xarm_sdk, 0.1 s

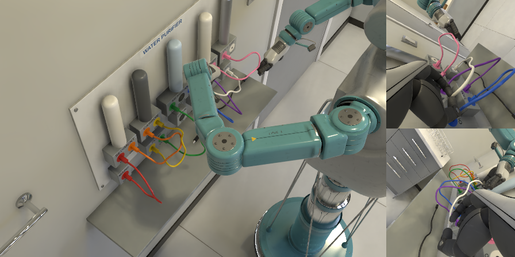R 415 -72 1094, 29 18 -94, 6 98 21, 7, tips 18 31 106, 18 63 107, 6 43 75. L 498 178 1173, 26 2 -97, -7 100 0, 0, tips 18 -38 107, 19 -53 109, 6 -46 62. Base. Camera -45 963 2273, 35 -47 -81, -80 -60 0
right.set_servo_cartesian([415.4, -71.6, 1093.7, 167.6, 15.5, 172.8])
right.set_gripper_position(62)
right.move_thumb(17.8, 30.9, 106.1)
right.move_index(18.1, 62.5, 107.4)
right.move_middle(6.3, 43.4, 74.7)
left.set_servo_cartesian([498.3, 177.5, 1173.3, 179.8, 15.1, -176.3])
left.set_gripper_position(0)
left.move_thumb(17.6, -37.7, 106.7)
left.move_index(18.8, -53.4, 108.7)
left.move_middle(6.3, -45.6, 62.2)
base.move(0.0, 0.0, 0.0)

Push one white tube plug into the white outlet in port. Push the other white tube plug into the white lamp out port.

right.set_servo_cartesian([420.6, -95.3, 1137.6, 168.0, 15.1, 172.4])
right.set_gripper_position(61)
right.move_thumb(17.9, 30.2, 106.8)
right.move_index(18.2, 62.9, 107.2)
right.move_middle(6.6, 43.1, 74.5)
left.set_servo_cartesian([498.3, 172.5, 1173.3, 179.7, 15.0, -176.4])
left.move_thumb(18.8, -45.1, 102.5)
left.move_index(20.3, -46.3, 104.4)
left.move_middle(6.3, -45.7, 62.1)
base.move(0.1, 0.0, 0.0)
